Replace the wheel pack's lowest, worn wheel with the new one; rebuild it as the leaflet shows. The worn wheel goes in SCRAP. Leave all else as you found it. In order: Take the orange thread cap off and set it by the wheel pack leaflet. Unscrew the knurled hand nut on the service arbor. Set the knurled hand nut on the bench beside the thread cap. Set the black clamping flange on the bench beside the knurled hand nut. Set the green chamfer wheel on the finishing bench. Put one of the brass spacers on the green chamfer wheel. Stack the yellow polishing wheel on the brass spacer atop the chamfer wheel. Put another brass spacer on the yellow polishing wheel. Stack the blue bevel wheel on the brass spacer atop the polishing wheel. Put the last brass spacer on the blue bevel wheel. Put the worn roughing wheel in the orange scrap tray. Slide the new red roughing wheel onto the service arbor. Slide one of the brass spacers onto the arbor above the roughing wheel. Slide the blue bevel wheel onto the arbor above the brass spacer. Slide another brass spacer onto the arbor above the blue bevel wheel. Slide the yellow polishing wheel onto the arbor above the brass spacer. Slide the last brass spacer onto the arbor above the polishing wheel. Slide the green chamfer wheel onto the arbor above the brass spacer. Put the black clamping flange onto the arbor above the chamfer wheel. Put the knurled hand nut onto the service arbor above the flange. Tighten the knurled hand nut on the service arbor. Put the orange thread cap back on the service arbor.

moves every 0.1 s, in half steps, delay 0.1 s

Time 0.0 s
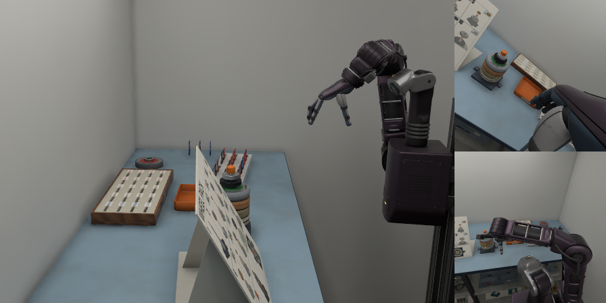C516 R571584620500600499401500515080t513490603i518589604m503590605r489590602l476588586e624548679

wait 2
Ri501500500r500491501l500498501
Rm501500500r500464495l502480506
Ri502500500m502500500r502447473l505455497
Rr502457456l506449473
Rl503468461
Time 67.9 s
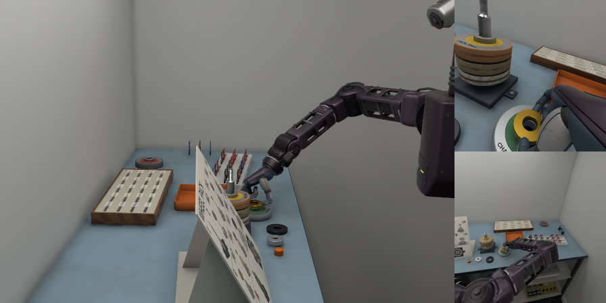C516 R523646621501588453400501500025t513513591i513565592m505538553r492536547l482535543e599577670

Rt500495501i500505500
Rt499492503i499508503m500499504r500499504l501498502
Rt500495503i499505503m500500505r500499503l501498505
Rm500500505r500498506
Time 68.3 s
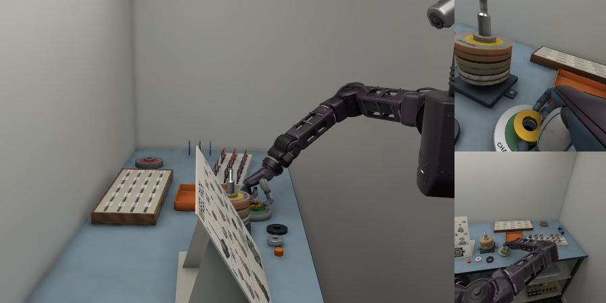C516 R523646621501588453400501500035t512507593i513572594m505537555r492535549l482534544e599577670

Rm500500505r500500503l500500502
Rm500499504r500500503l500500501
R502492496m500499503r500500502l500500501
R502476496
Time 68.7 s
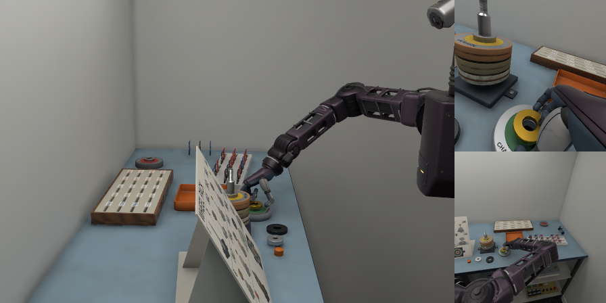C516 R523646621501588453400501500036t512506594i512573595m505537561r492535553l482533548e599577670

R502450496l500500501
R503420499r500500501l500500502
R503396499
R502380496e523448508
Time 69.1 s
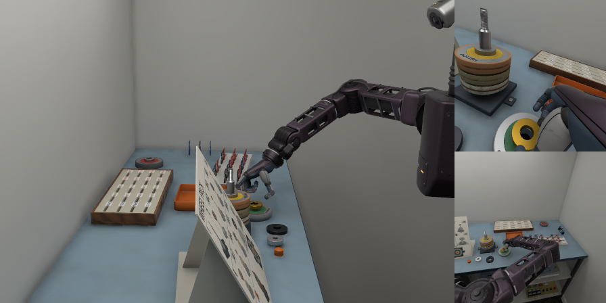C516 R523635621501588453400501500036t513506594i512573595m505536562r492534555l482533549e602572672

R500376491t500500499
R494374484500498500500
R483388466500492500500t500502501i500498500
R469408439500486500500t500507501i501492499m500500499r500500499l500500499
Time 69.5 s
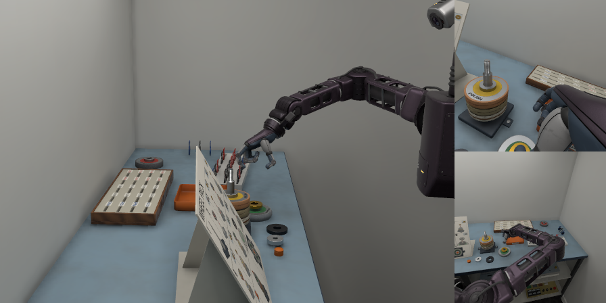C516 R523612620501588453400501500036t513506593i512573595m505536562r492534555l482533550e603563672

R454438414500478500500t500503498i500498498m500500501r500499500l501500500
R444466397500474500500t500504500i500497500m500501500l500500499e414482442
R442490393500474500500t500498498i500501497m500500501l500500501e411494434
R445500395500476500500t500500499i500500499e414502429
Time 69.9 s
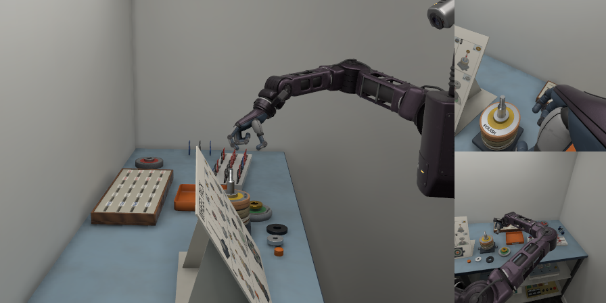C516 R514601604508588454401501485029t513511593i513568594m505537562r492533555l482533550e588559662

R457518413500480500500t501504498i501496499m500500498r500501499l500500499e431514439
R472542443499486502500t500502498i500499499m500500499r499500500l501500500
R486568469t500506498i501494498m500500499r500500499l500500499
R496586489t500498499i500502499m500500501r500500501l500500501
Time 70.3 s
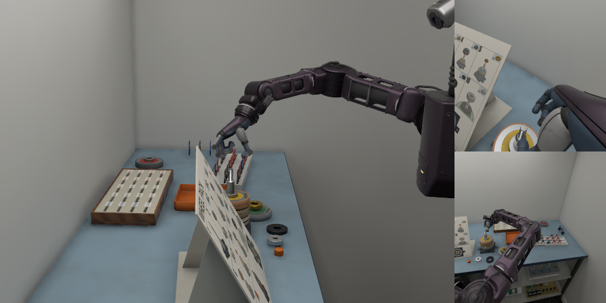C516 R506606589514588455404501473025t513513591i513566592m505537561r492534555l482533550e578563653

R500590496500500500500
R502582496m500500501
R502562496e494528495
R503544499
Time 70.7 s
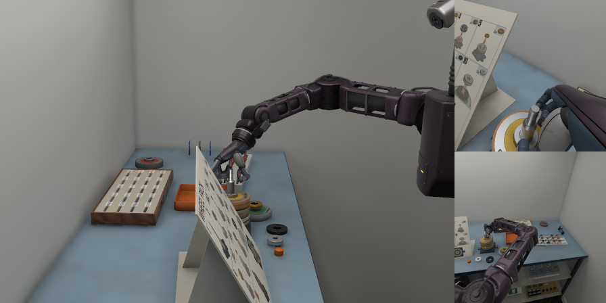C516 R506623589514588455404501473028t513511590i513567591m505537562r492534555l482533550e576571652

R503526499t500505500i500495500
R502512496
R502504496
Ri500495500
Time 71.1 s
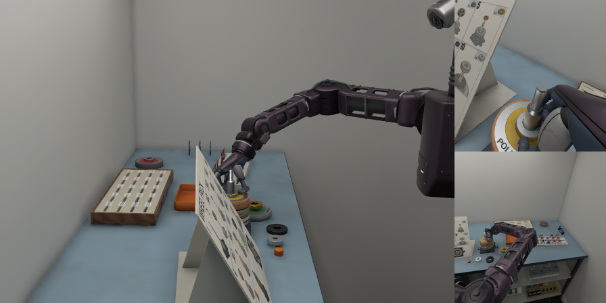C516 R506627589514588455404501473021t514516590i514562591m505536562r492534555l482533550e576573652

Rt500502500
Ri500501500
Ri501496499r500500499l500500499
Rt500507498i501491497m500500498r500500498l500500498
Rt500511497i502486495m500500497r500500497l501500498
Rl501500498
Rt501513497i503486495m500500497r500500498l501500498
Rr500500498
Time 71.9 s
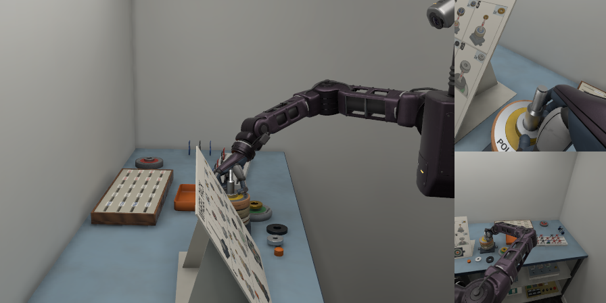C516 R506627589514588455404501473019t514517590i514560591m505537559r492534553l483533548e576573652

Rm500500497r500500498l500500498
R502498496r500500498l500500498
R502486496
R502468496t500513496m500500498r500500498l500500498
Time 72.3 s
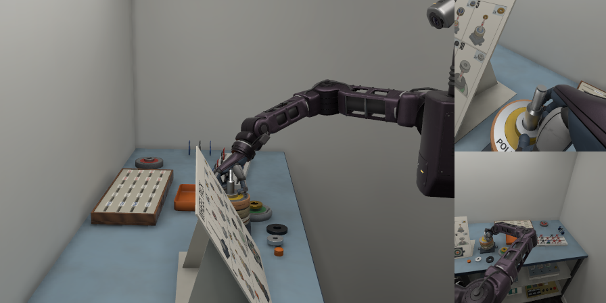C516 R506626589514588455404501473018t513517591i515560592m505537556r492534550l482533545e576573652

R504438497
R504412497
R503396499t502513495m500501498r499501499l500501499e509450504
R503394499e507444499
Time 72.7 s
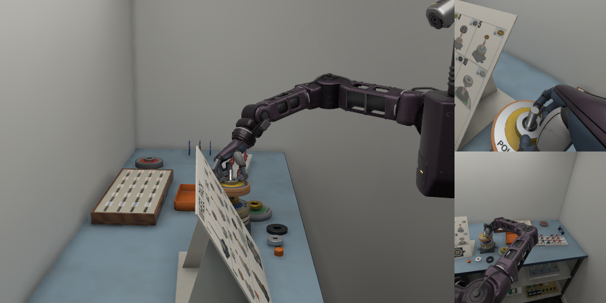C516 R506613589514588455404501473018t513518591i515560592m505537554r492534548l482533544e577566653

R505400503
R510414511502504501500
R522436537500510500500i501485493r500501499l500501499
R537462562500516500500
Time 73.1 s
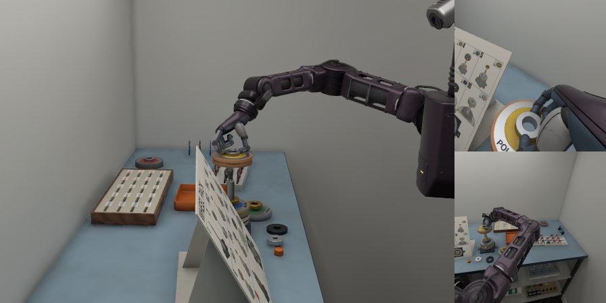C516 R507597591512588455403501475019t514517591i515560592m505538553r491535548l482534543e581557654

R552484588500522500500
R559496600500524500500e586494567
R559514600500524500500
R555532594500524500500
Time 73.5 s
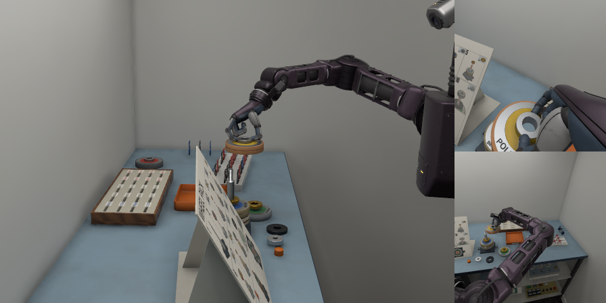C516 R517596610505588453400501491019t514517591i514560592m505538553r491535547l482535543e596557667

R543558573500518500500
R530576549501512498500
R516570523501506498500
R507552508
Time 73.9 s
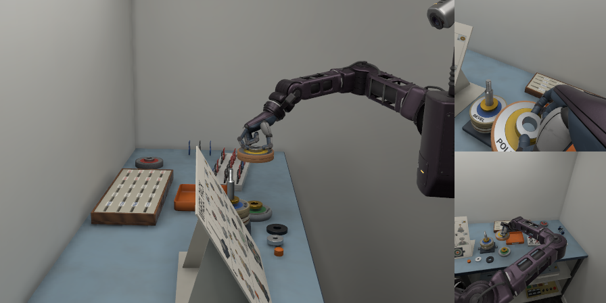C516 R523610621501588453400501500019t514517591i514560592m505538553r491535547l482535543e605563673

R503524499
R503508499502500501500
hold
hold
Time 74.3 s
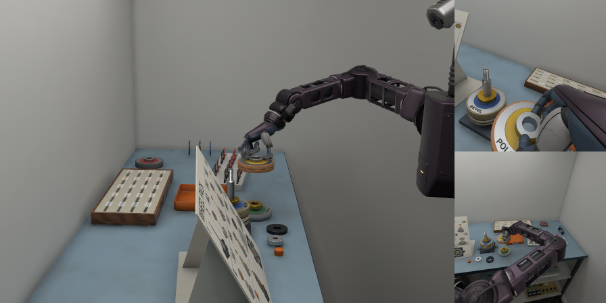C516 R523612621500588453400501501019t514517591i514560592m505538553r491535547l482535543e605565673

hold
R502508496
R502524496e495502497
R504552497
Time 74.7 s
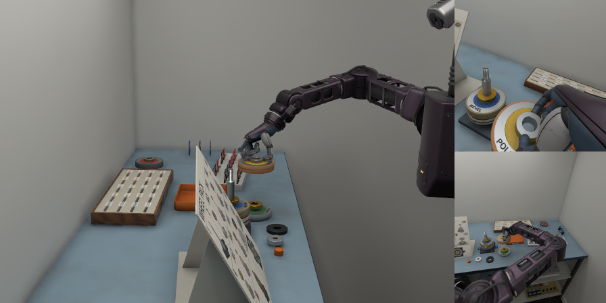C516 R523615621501588453400501500019t514517591i514560592m505538553r491535547l482535543e605565673

R504570497
R504584497
R502584496
R502578496
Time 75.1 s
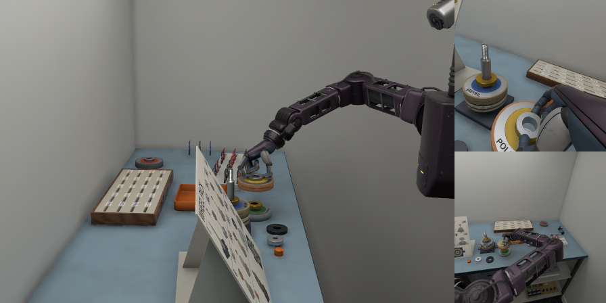C516 R523630621501588453400501500019t514517591i514560592m505538553r491535547l482535543e602570672

R504566497
R503544499e489516495
R504528497t501510497i502489496r500501500e493506497
R502512496t500503499i500496499
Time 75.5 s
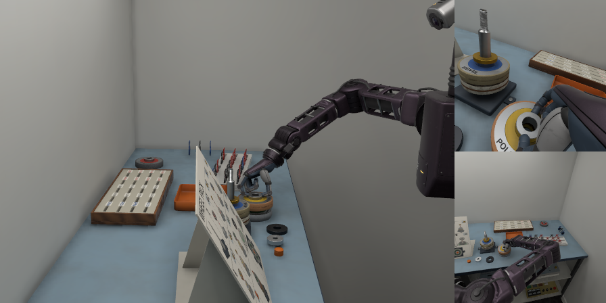C516 R523640621501588453400501501019t514517591i514560592m505538553r491535547l482535543e600574671

R502506496t500499500i500501500r500499500
R501496498t500497500i500503500r500499500
R503494499t498495500i499505499
Rt499492500i499508499m500499504r500500503l500499503
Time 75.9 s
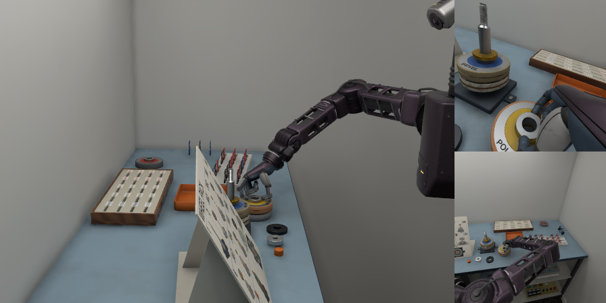C516 R523641621500588453400501501023t513514591i513563592m505538553r492535547l482535543e600574671

Rt499495499i499506499m500500505r500499503
Ri500503500m500500505r500499506l501499505
Rt500501500m500500505l500500503
Rm500500504l500500502
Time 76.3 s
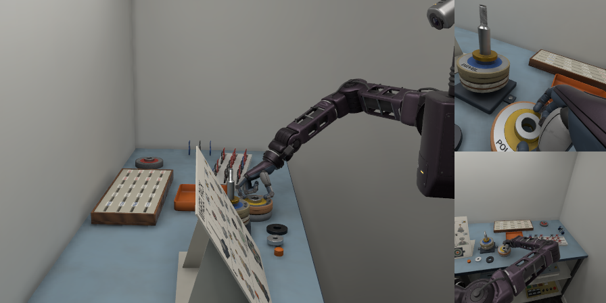C516 R523641621500588453400501501031t512510591i513569591m505537559r492534553l482534547e600574671

R502490496m500499503r500500502l500500501
R502476496m500500502r500500502l500500501
R502450496
R501420498l500500501
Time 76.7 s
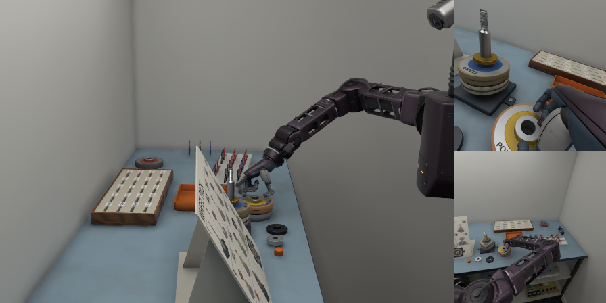C516 R523637621500588453400501501030t512510591i513569592m505537562r492534555l482534549e601573672

R502394496l501499502
R502380496l501499501e522452506
R496378485500496500500t501499500
R486384469500492500500
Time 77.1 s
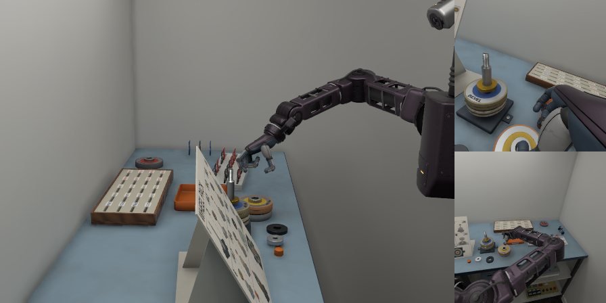C516 R523613620501588453400500499030t513510591i513569592m505537562r492534555l482533550e604564673

R471406444500486500500t500498501i500501501
R456434420500480500500
R447462400500476500500t500498502i499502502
R441484391500474500500t500498501e408486433
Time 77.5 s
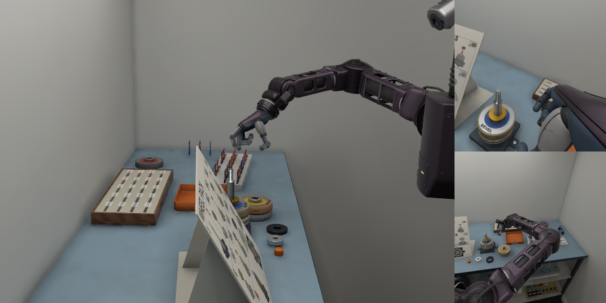C516 R516601608506588454401501488033t513508592i513570593m505537562r492534555l482533550e594559666

R445500395500476500500t500498502i500502502e413498431
R454512410500480500500t500499501
R468534436500486500500
R482560463499492502500
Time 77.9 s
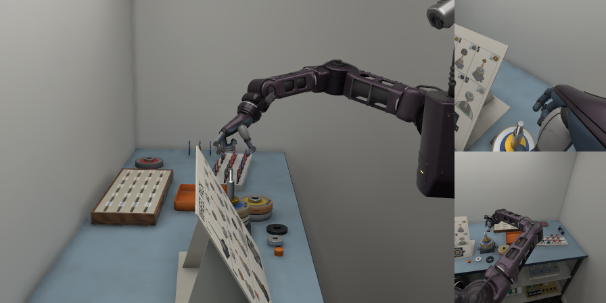C516 R507603590513588455403502474035t513506594i513572595m505537562r492534555l482533550e579560654

R493582486499496502500
R500594496e487544494
R501590498
R502582496
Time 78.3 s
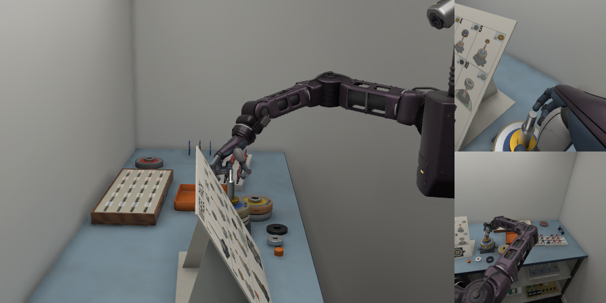C516 R506620589514588455404501472035t513507594i513572595m505537562r492534555l482533550e576569652

R502564496
R502544496
R502526496t500504497i500495497
R504512497
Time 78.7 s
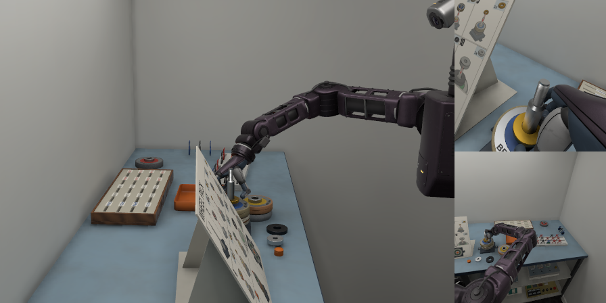C516 R506630589514588455404501473032t513509592i513570593m505537562r492534555l482533550e576574651

R503504499t500504497
Rt500504499i500497499
Rt501506500i501495500
Ri501495500
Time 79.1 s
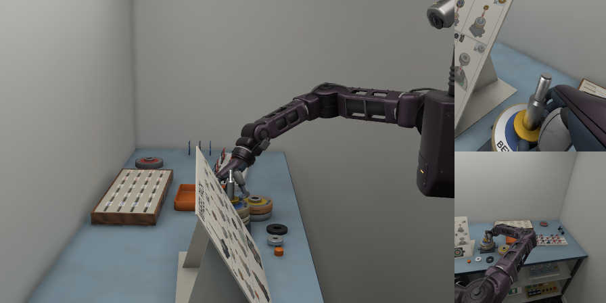C516 R506630589514588455404501473026t513513591i513566592m505537562r492534555l482533550e576575651

Rt500501500i500499500
Rt500502499i500496498m500500499r500500499
Rt500506498i501493497m500500497r500500497l500500498
Rt500508498i501491497
R502498496m500500497l501500498
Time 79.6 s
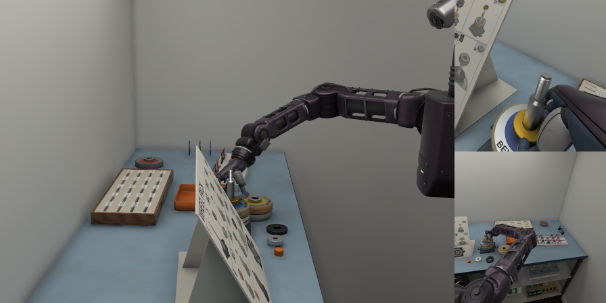C516 R506631589514588455404501473024t513514590i513565591m505537560r492534554l482533549e576575651

R502496496t500508498i501491498m500500497r500500498l501500498
R502484496r500500498
R501466498m500500497r500500498l500500498
R501438498t501508499r500500498l500500498
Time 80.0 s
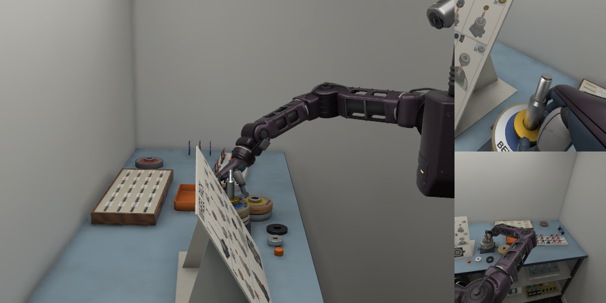C516 R506629589514588455404501472024t513515590i513565591m505537557r492534551l483533546e576573652

R503418499
R504402497t501508498m500500498r500500498l500501498e507444503
R503402499
R507410508500502500500
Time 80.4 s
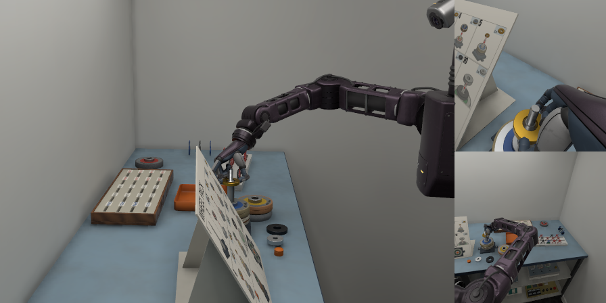C516 R506614589513588455404501473024t513514591i513564591m505537554r492533549l482534544e577564652

R515424520500506500500m500501499r500501499l500501499
R531452547500512500500
R543476573500518500500
R554494596500524500500
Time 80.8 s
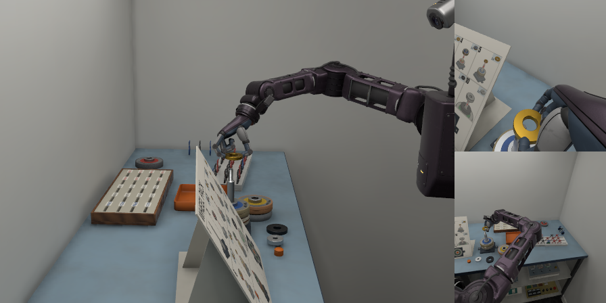C516 R510601597510588454402500480024t513514591i513564591m505538553r492534548l482535543e585559659

R560504603500526500500r499501499e589496566
R558522598500524500500e586508558
R551546585501522498500e576518546
R537578562501516498500e551536533
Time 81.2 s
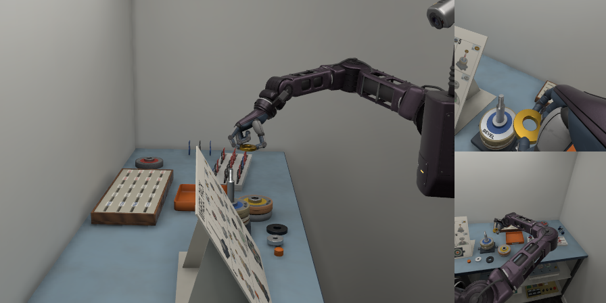C516 R520604614503588453400500494024t513514591i513564591m505538553r491535547l482535543e601560671

R522602537501510498500e526540519
R510612516e500538504
R505608504
R503582499
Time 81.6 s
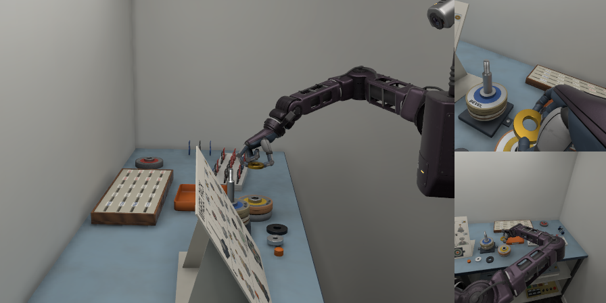C516 R523623621501588453400501500024t513514591i513564591m505538553r491535547l482535543e603568672

R502554496
R502526496
hold
hold
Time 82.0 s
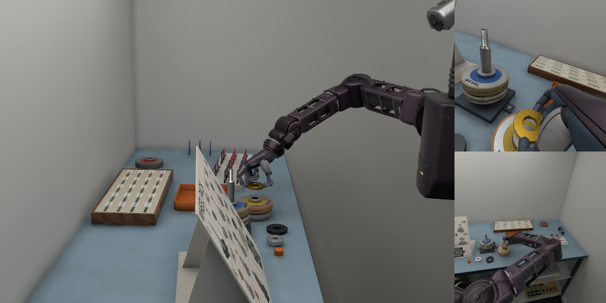C516 R523633621501588453400501500024t513514591i513564591m505538553r491535547l482535543e602571672

hold
R501506498
R502516496
R502526496
R502528496
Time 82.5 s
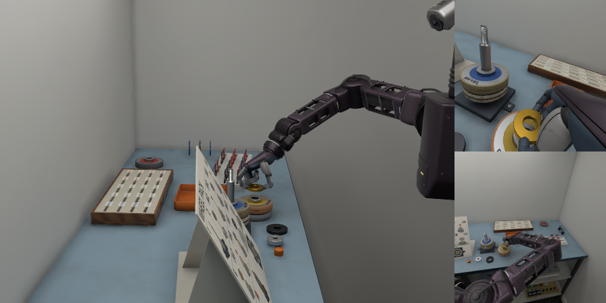C516 R523635621501588453400501500024t513514591i513564591m505538553r491535547l482535543e601572672

R502524496
R502518496t501506499i501494499r500501500
Rt500502500i500498500
R503504499t500499500i500501500r500499500
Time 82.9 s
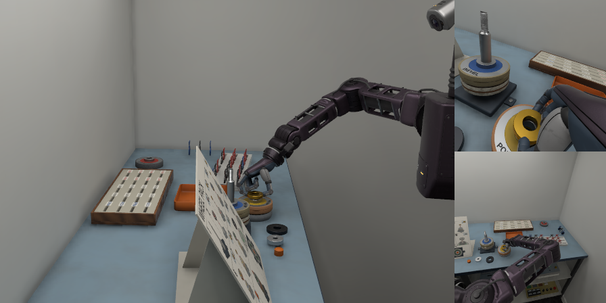C516 R524639621501588453400501500024t513514591i513565591m505538553r491535547l482535543e600574671

Rt498497500i500503499r500499500
R501500498t499495501i499504500
Rt499492504i499507504m500499504r500499503l500500502
Rt500495503m500500505l500499503
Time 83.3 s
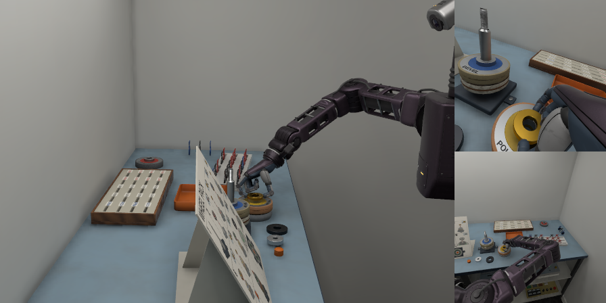C516 R524640621501588453400501501032t512509592i512570593m505538554r491534548l482535543e600574671

Ri500503502m500500505r500499506l500498505
Rm500500505
Ri500499500m500499504l500500502
R504492497m500499503r500500502l501500501
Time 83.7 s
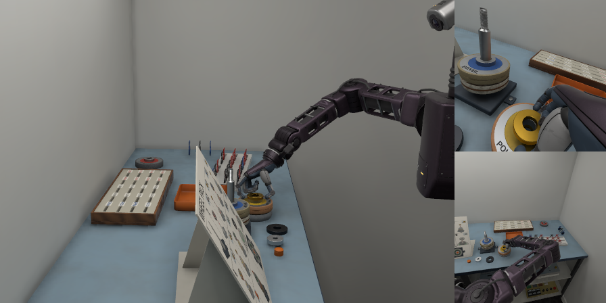C516 R523640621501588453400501501036t512506594i512573595m505537561r492533554l482533548e600574671

R502480496l501500501
R501456498
R501430498r500501501l500500501
R502404496l500500501e519458507
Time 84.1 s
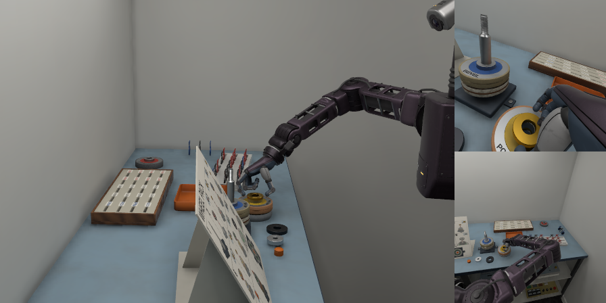C516 R523635621501588453400501501036t512506594i512572595m505537562r492533555l482533549e602571672

R502390496
R499386488500498500500t500500499i500500499
R490390478500494500500
R478402457500490500500t501501500i501498500
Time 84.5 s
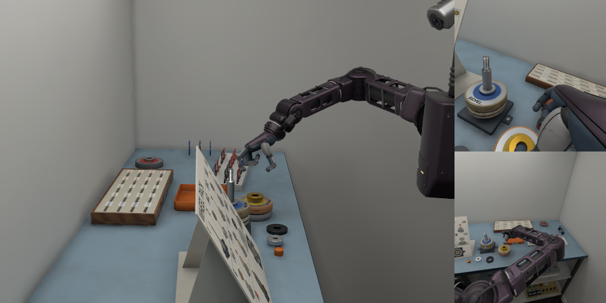C516 R523614620501588453400501500035t512506594i512572595m505537562r492534556l482533550e604563672

R465424433500484500500t501507500i501493499m500500499r500500499l500500499
R453452412500480500500t500503498i500498498m500500501r500499500l501500500e429470454
R445476399500476500500t500505498i500497499m500500499r500500499
R444492399500476500500t500500498i500501498m500500501r500500501l500500501
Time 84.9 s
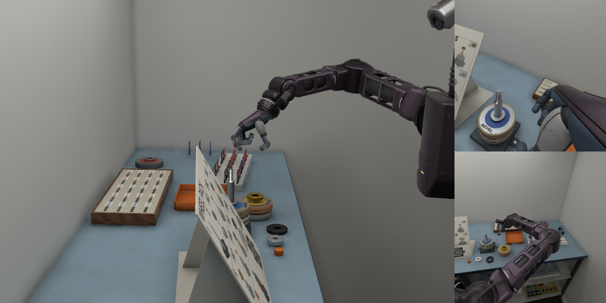C516 R516601608506588453401501489029t513511592i513568593m505536562r492534555l482533550e592558664

R450502404500476500500t500502499i500498499m500500499r500500499l499500500
R459516421499480502500t500499499i500500499m500500501r500500501
R473536445499488502500
R486560469499494502500l501500500e476528480
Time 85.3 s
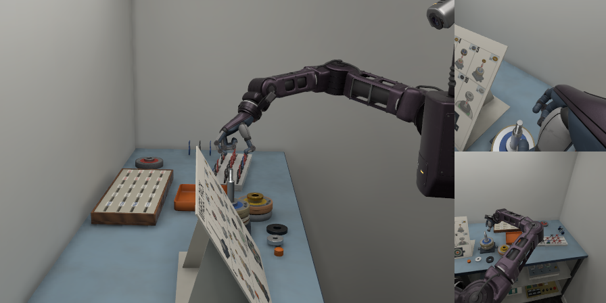C516 R507603591513588455403501474028t513512591i513567592m505536562r492534555l482533550e579561654

R495578487
R500588496
R501592498
R503584499
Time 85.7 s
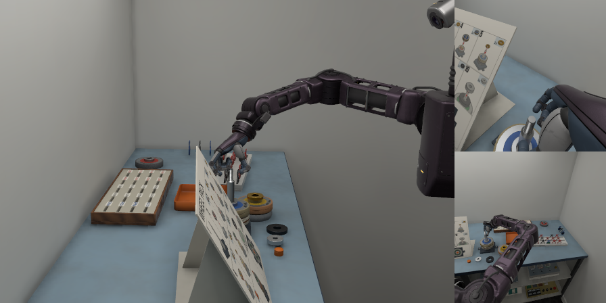C516 R506618589514588455404501473029t513511591i513568592m505537563r492534556l482533550e576569652

R504572497
R504554497
R502538496
R502522496t501505500i501495500e497506496
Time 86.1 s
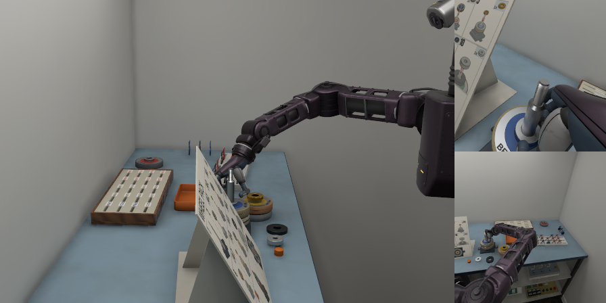C516 R506631589513588455404501473029t513511591i513568592m505537563r492534556l482533550e576576651

R502512496
Ri501495500
Rt500503500i500495500
Ri500495500
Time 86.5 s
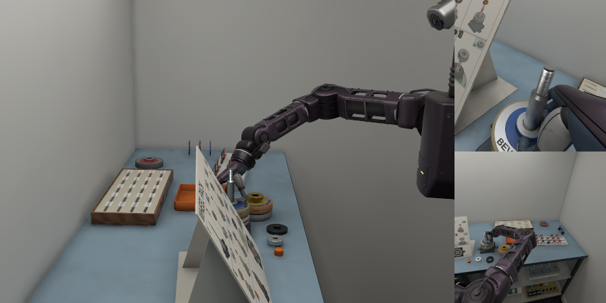C516 R506633589513588455404500473021t514516591i514562592m505536562r492534556l482533550e575576651

Rt500502500i499500500
Rt499500499i500497499r500500499
Rt499505498i501492497m500500498r500500498l500500499
Rt500510497i502487495m500500497r500500497l500500498
Rt501512497i502487495
Rt501513497i503486495m500500497r500500497l501500498
Rl501500498
Rm500500497r500500498
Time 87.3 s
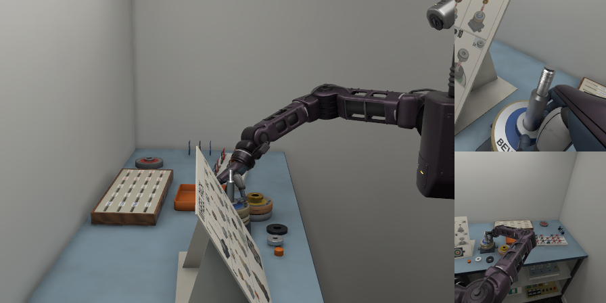C516 R506633589513588455404501473019t514517590i515560591m505537558r492534552l483533547e575576651

R504498497i501485494r500500498l500500498
R504488497
R504472497m500500498r500500498l500500498
R503442499
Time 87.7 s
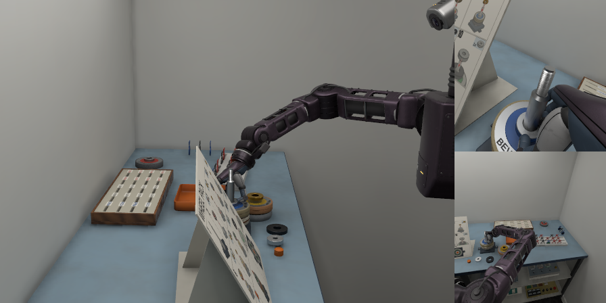C516 R506632589514588455404501473018t513517591i514560592m505537556r492533550l482533545e576575651

R503416499
R503402499i503485493m500501498r500501498l500501499
R504400497e507448503
R504400497e508448502
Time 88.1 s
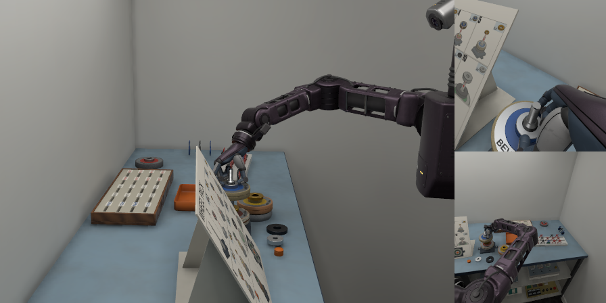C516 R506615589513588455404501473019t513517591i514560592m505538553r492534548l482534543e577567652

R503402499e507452499
R505410504e512462503
R511422514500504500500r499501499l500501499e517464510
R524444538500510500500e535472529
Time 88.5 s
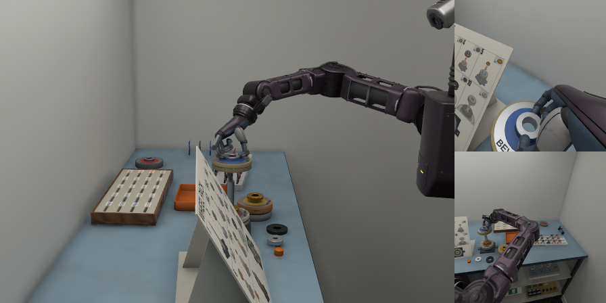C516 R506599590513588455404501474019t513517591i514560592m505538553r492535547l482534543e579558653

R537468562500516500500e553480547
R549486585500520500500e571488560
R555494594500524500500
R556502597500524500500
